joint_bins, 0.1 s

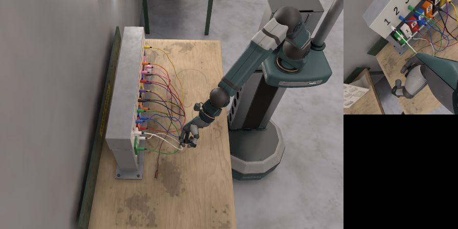R joints 52 33 96 9 121, 507 -531 308, 88 -28 -38, -47 -50 -73, 13, tips 17 27 107, 17 67 108, 6 43 74. Torso joints 703. Base. Camera 1010 -610 1340, -54 2 -84, 4 100 0

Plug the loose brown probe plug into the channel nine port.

127 137 123 121 116 34 128 128 128 128 128 128 128 128 128 128 128 128 128
